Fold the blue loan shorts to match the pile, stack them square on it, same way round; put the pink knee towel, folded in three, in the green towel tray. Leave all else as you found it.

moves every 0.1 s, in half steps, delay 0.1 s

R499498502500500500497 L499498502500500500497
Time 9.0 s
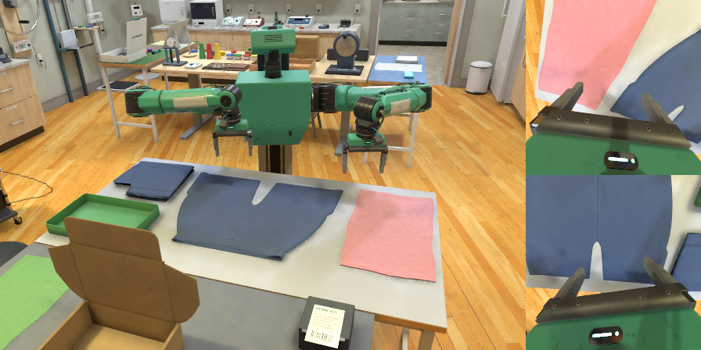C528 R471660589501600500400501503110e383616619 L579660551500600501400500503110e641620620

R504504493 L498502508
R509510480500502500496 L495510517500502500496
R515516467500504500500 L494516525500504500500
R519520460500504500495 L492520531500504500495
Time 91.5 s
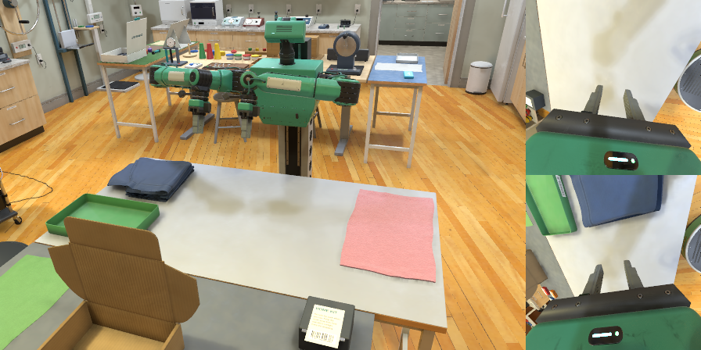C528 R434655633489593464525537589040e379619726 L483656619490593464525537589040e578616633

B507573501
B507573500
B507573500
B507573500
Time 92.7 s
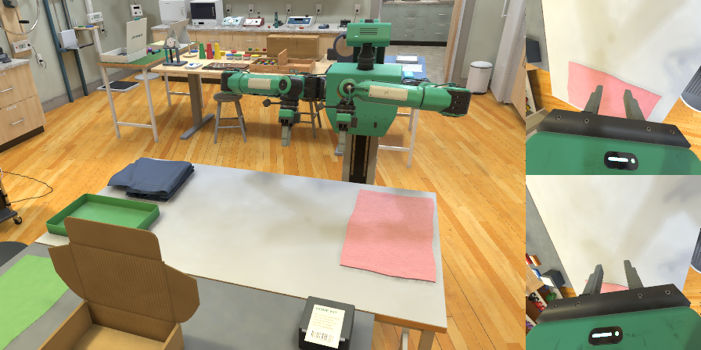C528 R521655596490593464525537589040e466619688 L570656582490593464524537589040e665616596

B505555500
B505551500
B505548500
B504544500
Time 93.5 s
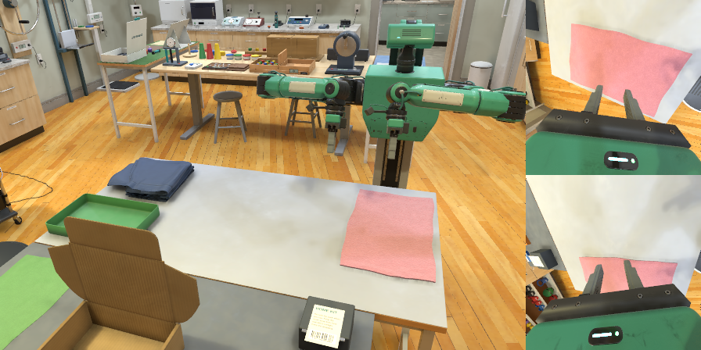C528 R559655579490593464524537590040e505619671 L608656565490593464524537590040e704616579

B502520500
B502515500
B501510500
hold
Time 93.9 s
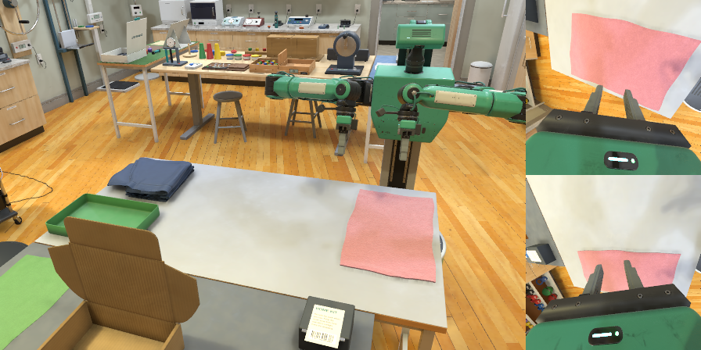C528 R566655576490593464524537590040e513619667 L616656562490593464524537590040e713616576

hold
hold
hold
hold
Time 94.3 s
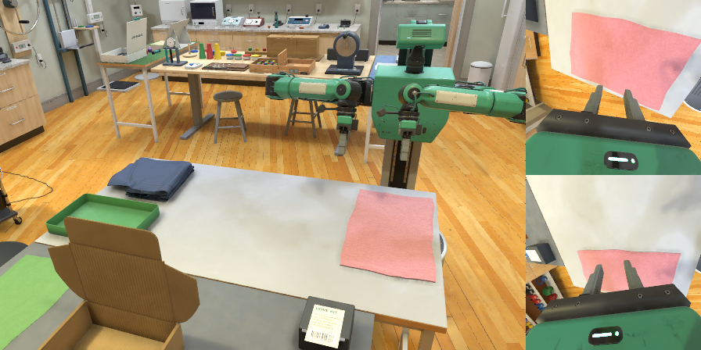C528 R566656576490593464524537589040e514619667 L615656562490593464524537589040e714616575

R513508498503500499500 L516508497503500499500
R523520495507502498503 L528520492507502498503
R530528493509502499500 L535530488509502499500
R534534492509502499500 L540536487509502499500
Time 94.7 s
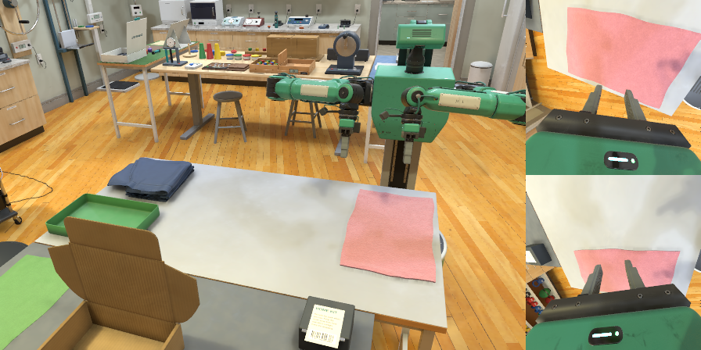C528 R569659575491594467526534591043e515619665 L619659561491594467526534590043e716618575

R535540494509504497500 L542542488509504497500
R536544493511504497504 L542546488512504495504
R534550492512502495500 L540550487514504496500
R533556494512502495500 L540554485514502496500
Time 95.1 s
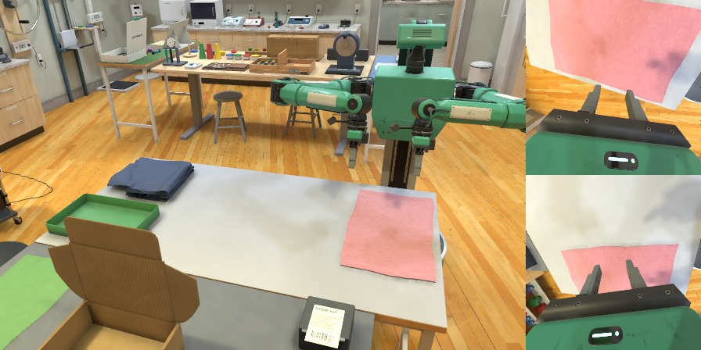C528 R576668573492597475528526592047e519622657 L628669557492597475529526592047e724625573

R531556495514504496500 L537558489514502496500e526532498
R528558496514504496503 L532560491514504496503
R524560497512502495500 L528558492512504495500
R520560498512502495500e517526474 L523560495512502495500
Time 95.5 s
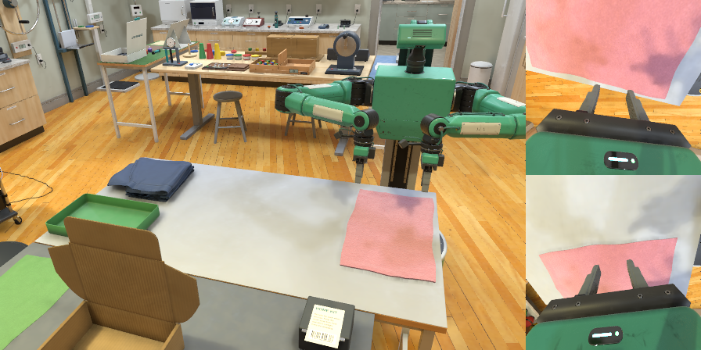C528 R583682571495599486531515594050e523627650 L635682554495599486532515594050e730632573

R515560499512502495500e516526476 L520560496512500495500
R515556500511500497500e515528478 L518558497511500497500
R512554502509500497500e515530480 L513556498509500497500
R510550501508500496500 L511550497509500497500
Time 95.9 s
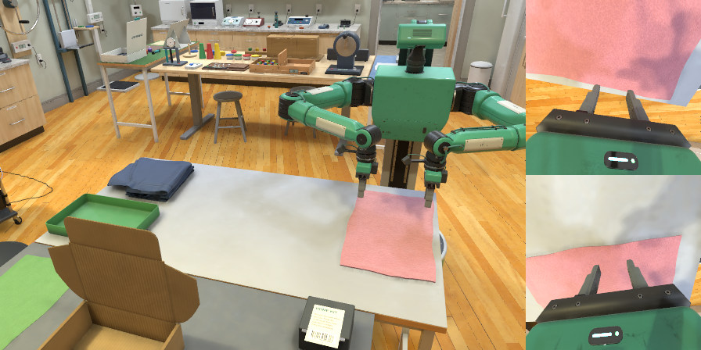C528 R586695571497600495532506594050e526633645 L639695553498600495532506594050e732639573

R506542500507500498500 L508544501507500498500
R506534502507500498500 L506534502505500497500
R503518503 L504518501
hold
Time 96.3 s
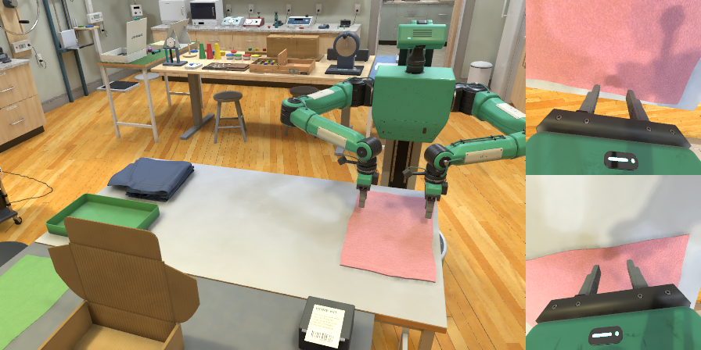C528 R587704571500600500533500595050e528638642 L640704553500600500532500595050e732645573

hold
R501498503 L501498503
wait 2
L499498502
R499500502
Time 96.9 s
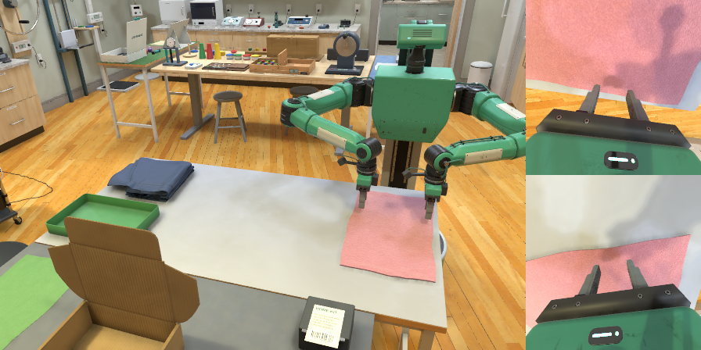C528 R587704571500600500533500595050e528638642 L640705553500600500532500595050e732645573

L499498502
hold
hold
R501506503 L501506504
R499514502 L498514506
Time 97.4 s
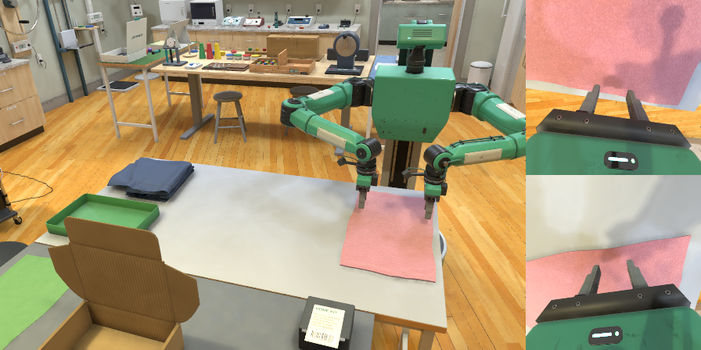C528 R587705571500600500533500595050e528639642 L640705553500600500532500595050e732645573

R499520502 L498520506
R499520502498498499500 L498522506
R499518504 L498520506
R499516504500500500500 L498516506
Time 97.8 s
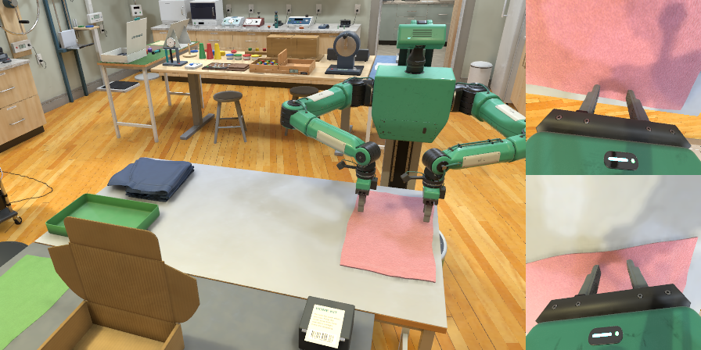C528 R587709571500600500532500595050e528641642 L640709554500600500532500595050e731648573

L501508504
hold
hold
R499498502
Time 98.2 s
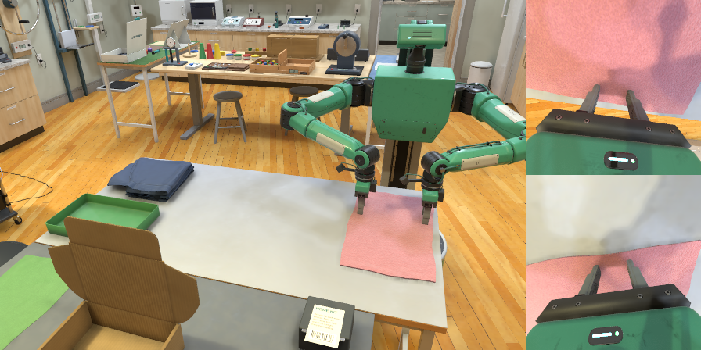C528 R586711571500600500532500595050e528642642 L639711554500600500532500595050e731649573

hold
hold
R502500501 L501500503
R502502501 L501502503
R501504503 L502506501
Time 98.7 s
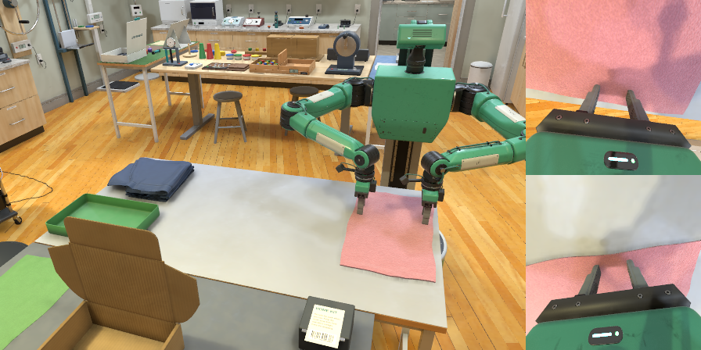C528 R586711571500600500532500595050e528642643 L639711554500600500532500595050e731649573

R501504503 L502506501
R501506503
hold
hold
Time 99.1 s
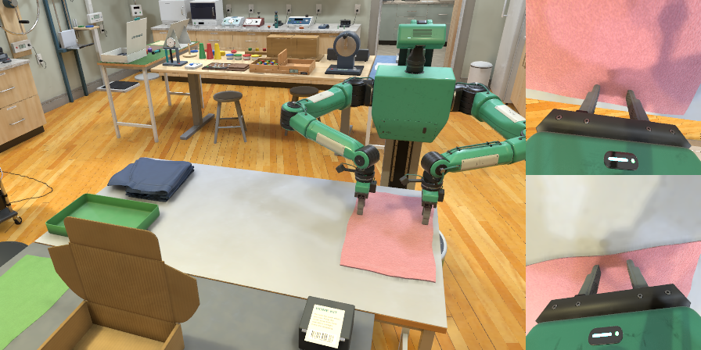C528 R586712571500600500532500595050e528642642 L639712554500600500532500595050e731649573

L501506503
R501504503
hold
R501504503500500500495 L502504501502500501495
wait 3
R502504501500500500494 L501506503500500500494
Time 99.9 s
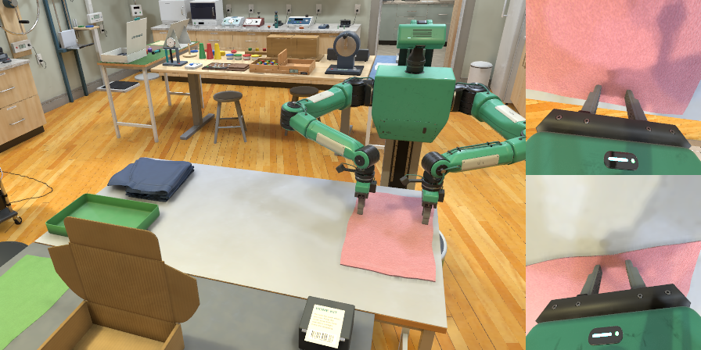C528 R586712571500600499532501595045e528642642 L639712554500600501532500595045e731650573

hold
hold
L502504501
R499504502501500498495 L502504501500498500495
hold
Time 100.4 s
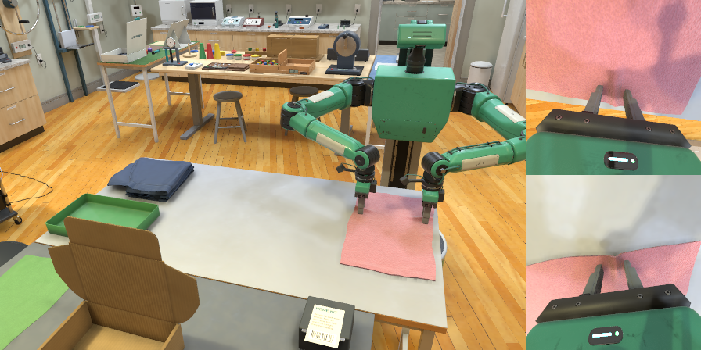C528 R586712571500600499532501595039e528642642 L639712554500600500533500595039e731650573

L501506503500500500500
hold
R499504502499500502495 L501504503500500500495
hold
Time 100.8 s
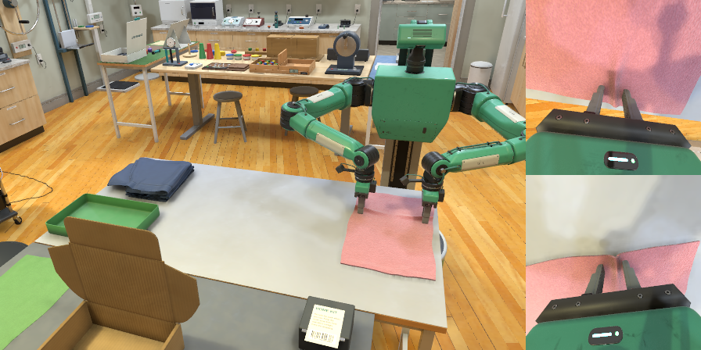C528 R586712571501600499532500595029e528643643 L639712554499600500532500595030e731650573

R501506503
hold
R499504502502500501495 L500506500500500500494
hold
hold
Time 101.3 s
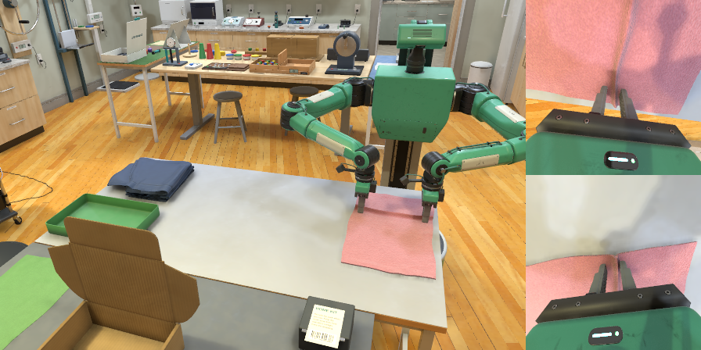C528 R586712571500600500532500595024e528642642 L639712554499600500532500595024e731650573

hold
R499506502500500500494 L502504501500500500495
hold
R501504503
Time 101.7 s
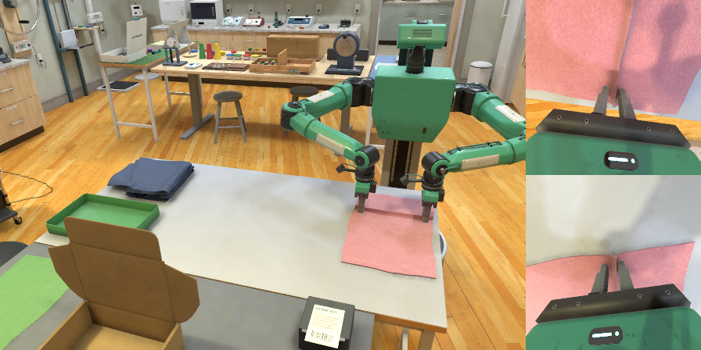C528 R586712571500600500532500595019e528642642 L639712554499600500532500595019e731650573

hold
R499504502500500500495 L501506503500500500494
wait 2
R499506502
R499506502500500500493 L502504501500500500493
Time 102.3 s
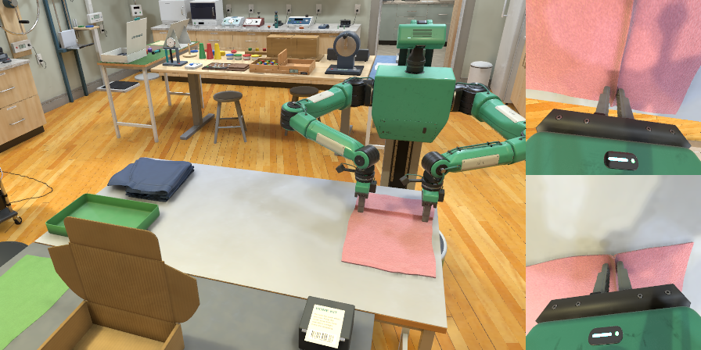C528 R586712571500600500532500595015e528642642 L639712554499600500532500595014e731650573

R499504502500500500493 L502504501500500500493
L500506500
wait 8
L502504501
hold
hold
L500506500
hold
hold
L502504501
hold
hold
hold
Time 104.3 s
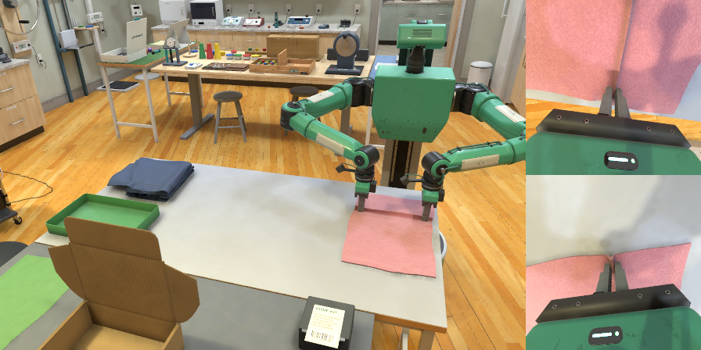C528 R587712571500600499532500595008e528643643 L639712554499600500532500595006e731650573

L500506500
hold
hold
hold
hold
R500506500 L502504501
hold
R499504502
L500506500
hold
hold
hold
L502504501
hold
hold
L502506501
hold
hold
hold
hold
L502504501
R499506502
hold
R499504502 L502506501
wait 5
L502504501
hold
L502506501
hold
hold
hold
R500494500 L501494498
R499484497497500501500 L501484496498500499500
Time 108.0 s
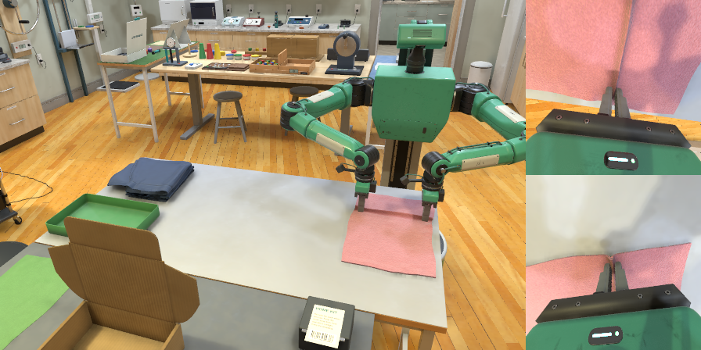C528 R587712571500600499532501595008e528643643 L639712554499600500532500595006e731650573

R497472495 L499472496496500501500
R499464496497500501495 L499464496496500501500
R497460495495500503500 L498460493496500501500
R496458492495500503500 L497458491494500500500
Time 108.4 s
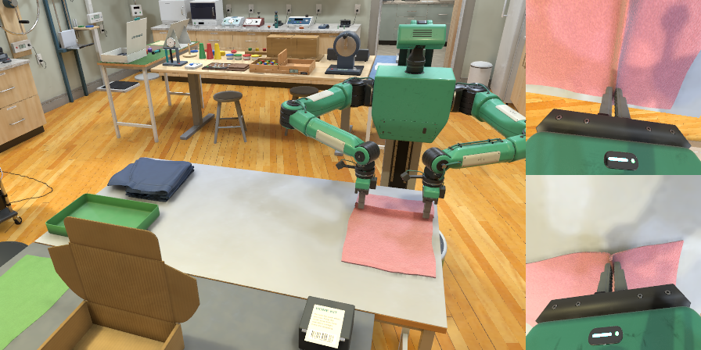C528 R586707570500600498532502595004e528640643 L639707553499600498532502595006e732647573

R493456487492500504500 L495456488491500501500
R493456483491500503500 L494454486491500503500
R493452481489500503500 L493452481488500505500
R492450479488500505500e503490497 L491452476488500505500e494472500
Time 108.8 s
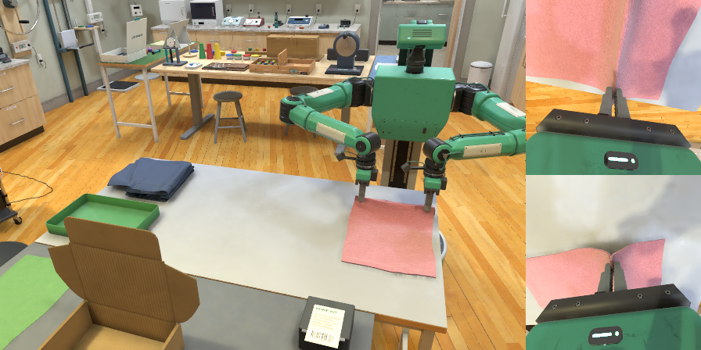C528 R585698567497600492532508595004e528636643 L638697550498600492532508594006e731643573

R489452475488500505500e505476497 L489452474488500505500
R488454473488500505500 L489452474489500503500
R489454474486500504500 L489454474486500504500
R488456471486500506500 L488454473486500504500
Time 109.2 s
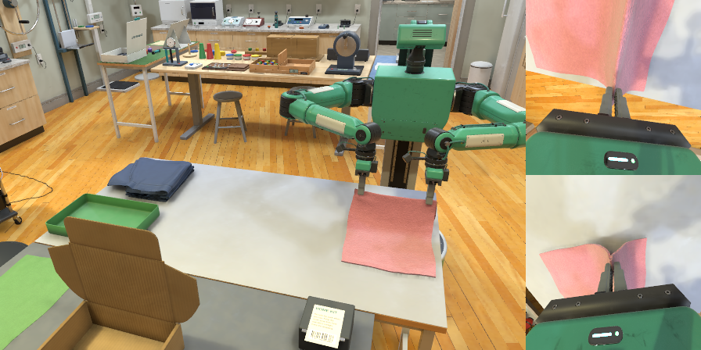C528 R582687561495599484531517593004e528630643 L636687544495599484532517593006e730637572

R488458471486500506500 L488458471486500504500
R489460469484500505500 L489460469486500506500
R489464469484500505500 L489464469486500506500
R488466471486500504500 L488466471486500504500
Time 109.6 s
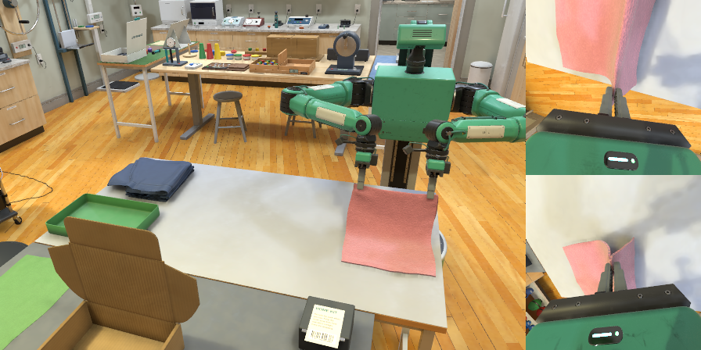C528 R580678554491596474531528591004e528627644 L633678537491596473531528591006e729633573

R490470472488500505500 L488470471488500505500e489484501
R491474474488500505500 L491472474489500503500
R492478479491500503500 L492476479491500503500
R493480483493500502500 L493482483492500504500
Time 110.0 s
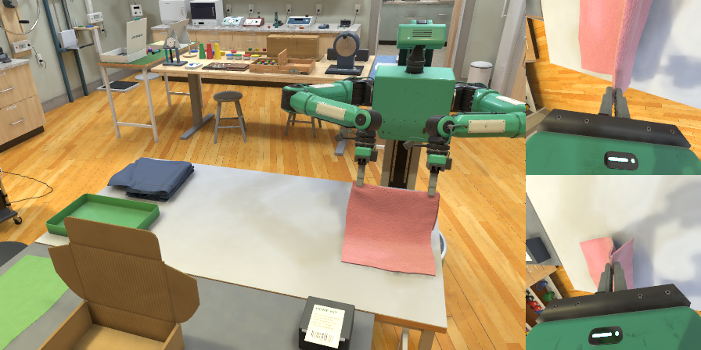C528 R577672548488593465530537588004e529624643 L630672531489593465530537588005e727629573

R497488491495500503500 L497490491
L501494498498500499500
L501496503498500499500
L501498503
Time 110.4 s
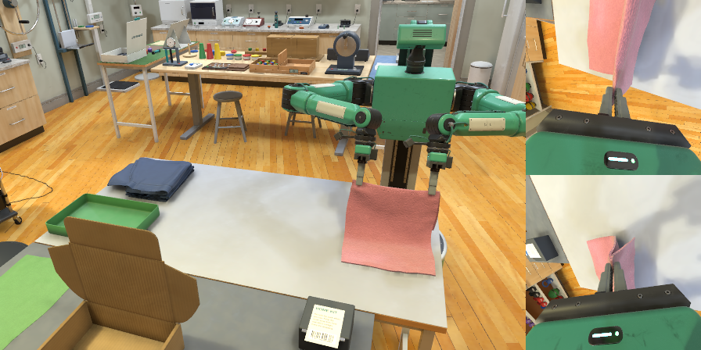C528 R576670545487592462529540587004e530624643 L629669528487592462529540587005e726629573

hold
hold
hold
hold
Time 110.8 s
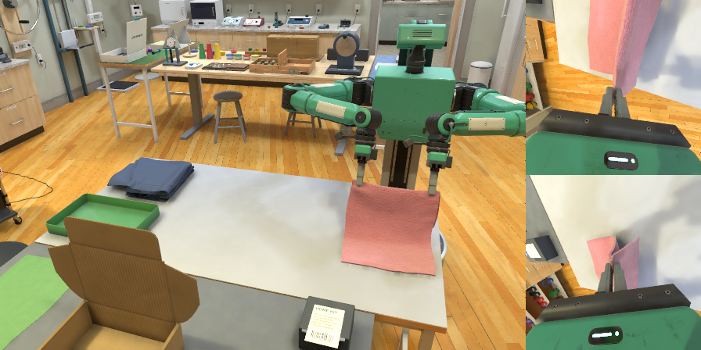C528 R576670545487592462529540587004e530624643 L629669528487591462530540587005e726629573

hold
hold
hold
hold
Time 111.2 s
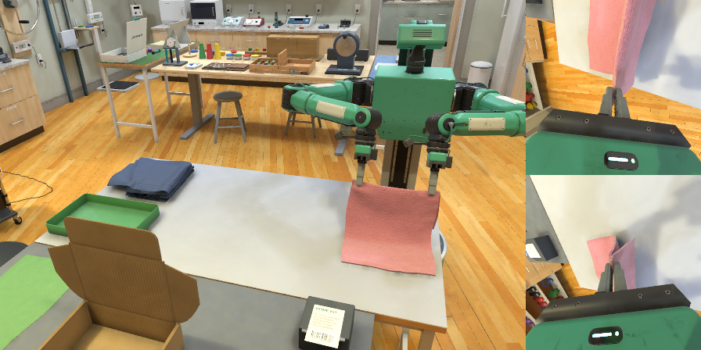C528 R576670545487592462529540587004e530624643 L629669528487591462529540587005e726629573

hold
hold
hold
hold
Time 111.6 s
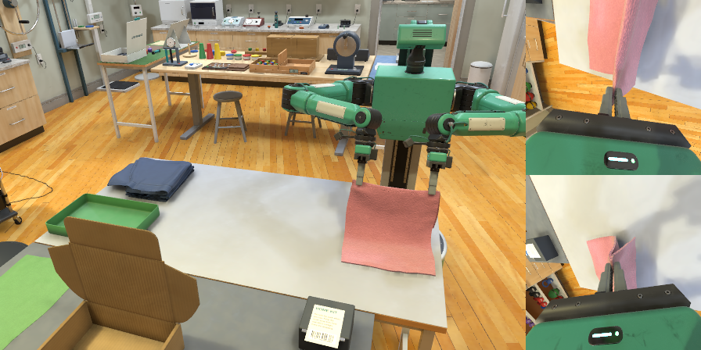C528 R576670545487592462529540587004e530624643 L629669528487591462529540587005e726629573

hold
hold
hold
hold
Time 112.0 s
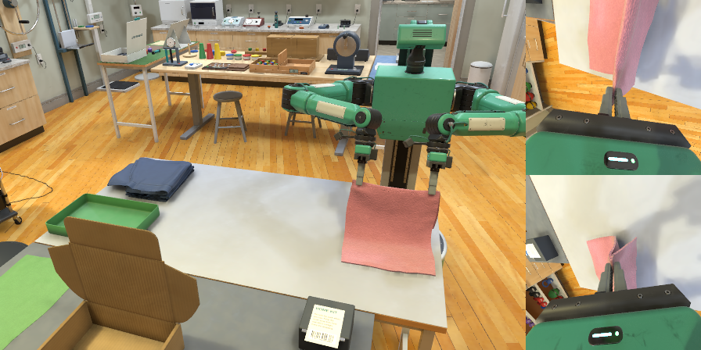C528 R576670545487592462529540587004e530624643 L629669528487591462529540587005e726629573

hold
hold
hold
hold
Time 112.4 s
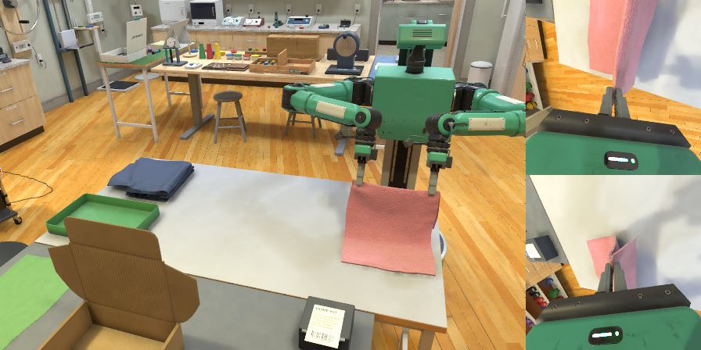C528 R576670545487592462529540587004e530624643 L629669528487591462529540587005e726629573

R503506505496500501500 L502506507497500501500
R503514511493500502500 L504516514495500503500
R503520516493500502500 L505522516493500502500
R507522519491500501500 L507524519491500503500
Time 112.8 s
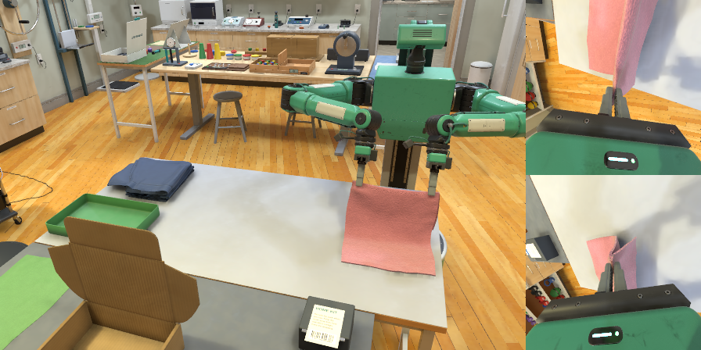C528 R576671546486591460529542586004e529625644 L629671529487591460529542586005e728630573

R506526521489500503500 L508528521491500503500
R507528523489500503500 L507532523491500503500
R509532526491500503500 L507532525492500504500
R509534526491500503500 L510534528492500504500
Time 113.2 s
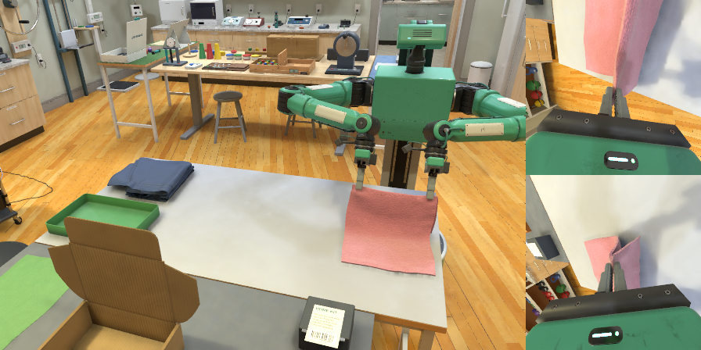C528 R578677550485587454528549583004e525628647 L631678533485587454528549583005e732633573

R510536528491500503500 L511536531491500503500e516516501
R511536533491500503500 L511538533491500503500e516518501
R512536535491500503500 L510536535491500503500e516520501
R512536535491500503500 L511538537491500503500
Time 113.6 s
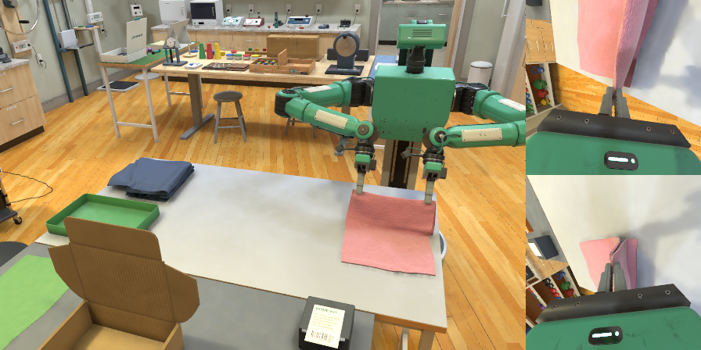C528 R579686556483584448527555579004e522631650 L633686539482584448527555579005e736637573

R512536535491500503500 L511536537491500503500
R511534537489500503500 L511534537491500503500
R513534540488500505500 L513534538489500503500
R515534540488500505500e496520505 L515534540489500503500
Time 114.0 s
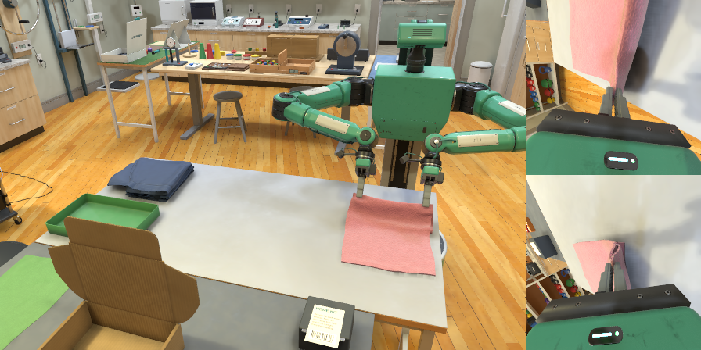C528 R582694564481579442526561575004e520636653 L635694547480579442525561575005e739642574

R515530540489500503500 L514532542491500503500e506522502
R515526540489500503500 L513526540491500503500e504516501
R513522540489500503500 L513522540491500503500
R513518540491500503500 L515520540491500503500
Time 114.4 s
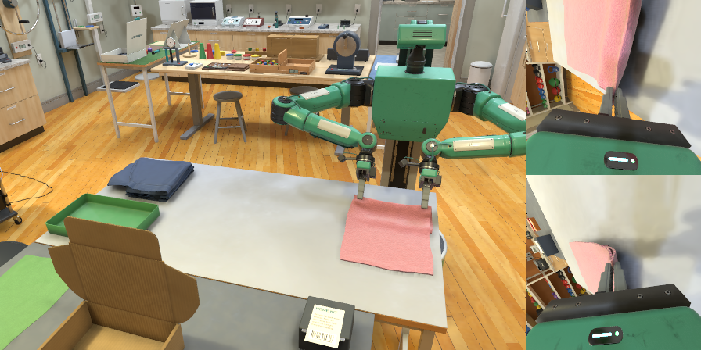C528 R585701573479573435524568569004e519641655 L638701556478573436523568570005e740647574

R513514540492502504500 L513514538491500503500
R511510537492502504500 L513512538493500502500
R512508535493500502500 L511510537493500502500
R511506533493500502500 L510506535
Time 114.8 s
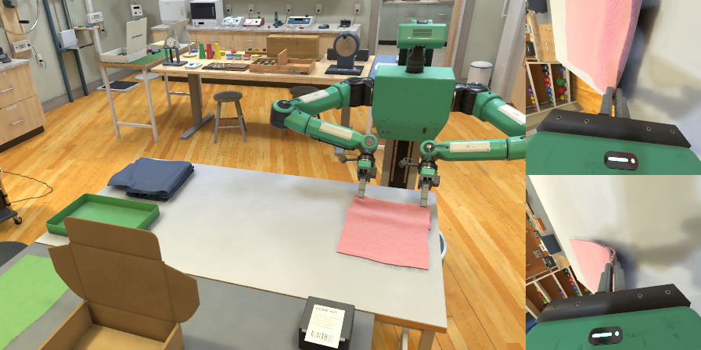C528 R587705581477569431523573565004e518645656 L641705564477569431522573565005e741651575

R510504528495500503500 L509504530496500501500
R509502524 L509502524496500501500
R506500514497500501500 L506500514
hold
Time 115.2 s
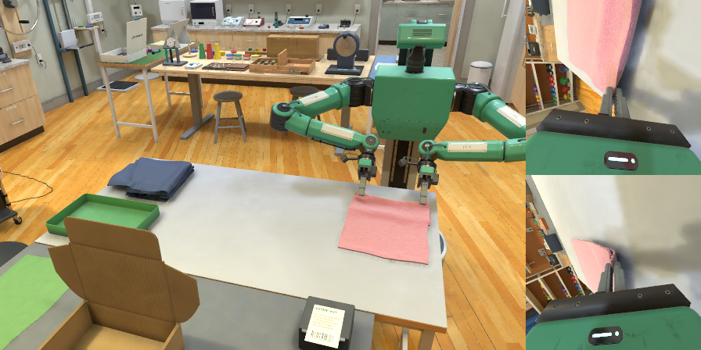C528 R589706587476566429521575563004e518648656 L642707570476566429521575562005e741654575

hold
hold
hold
R499494497500500500513 L499494497499500502511
R497488495500500500526 L496488492500500500524
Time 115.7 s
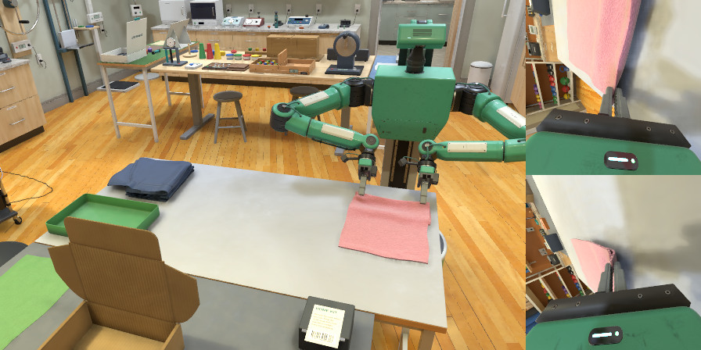C528 R590707587476566429521575562004e518648656 L643707571476566429521575562005e741654575

R499484497500500500500 L499482496e499484497
R500480506503500499500e498480499 L503478505503500499500e501480498
R505474523507500498500 L508474521507500498500
R513470533509500499503 L511470533509500499504
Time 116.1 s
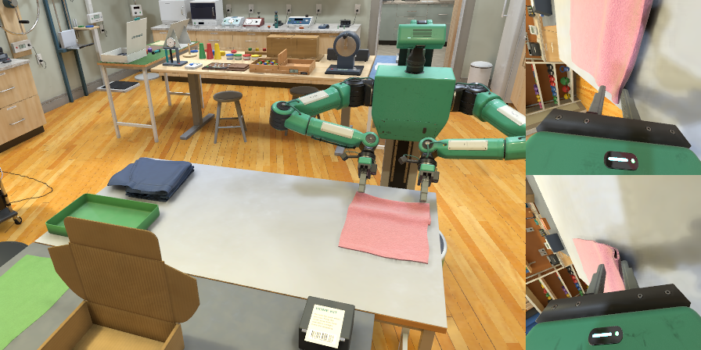C528 R589704587476567429522575563030e517646657 L642704570476566429521575563029e741651574

R511470526511500497500 L508468528511500497500
R507470513514500496506 L504470514514500496505
R499468497516500495500 L501468498516500495500
R495466488519500493506 L498466487517500493507
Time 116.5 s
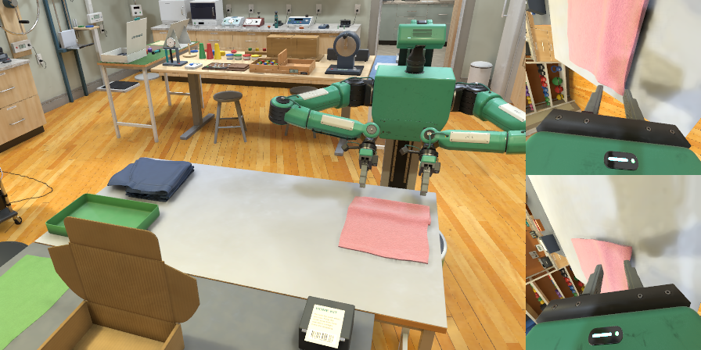C528 R591697592478573435523569569039e517641657 L644697575478573435523569569038e741647574

R493468481519500493500 L494468479519500493500
R491472476521500494505 L491472474521500494504
R490482472521500494500 L490480472521500494500
R491490470521500494500 L491488470519500493500
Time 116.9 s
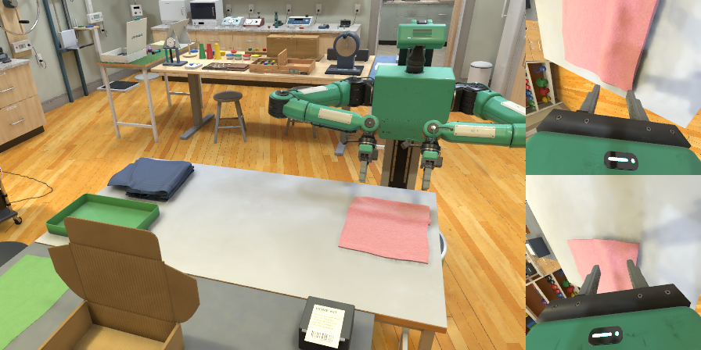C528 R589691588482583447527556578050e517635658 L643691571482583447526556578049e742642574

R489496467521500492500 L489496467521500492500
R489500463521500492500 L489500463521500492500
R487502460521500492500 L488504458521500494500
R486502458521500494500e516496476 L487504456521500494500
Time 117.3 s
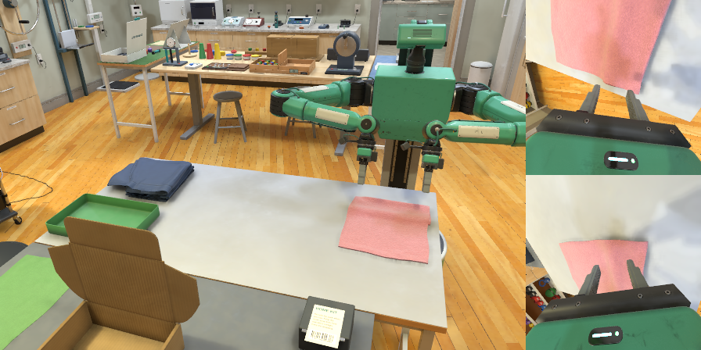C528 R587690580487591461530541586050e518633655 L640690563487591461530541586049e740640574

R487504456519500493500e519498473 L487504456519500493500
R487504456519500493500e522502469 L487504456519500493500
R485504460519500493500 L486504458519500493500
R487504462518500495500 L487504460517500493500
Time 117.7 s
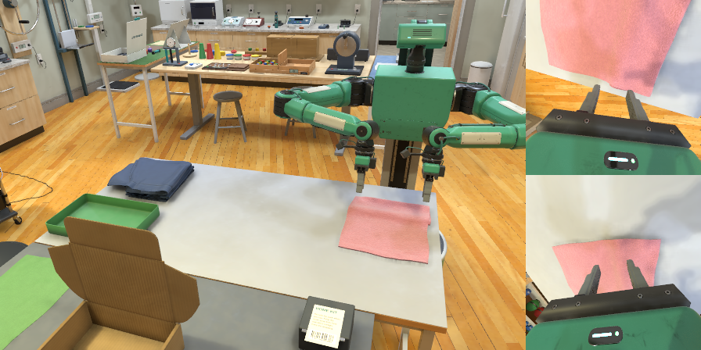C528 R584691570492597476531525592050e522632650 L637691553491597476531525592049e735641573

R488506465516500495500 L490506465514500494500
R491510470514500494500 L491508470514500496500
R491518474514500496500 L491518474514500496500
R493524477511500497500 L493526477512498495500
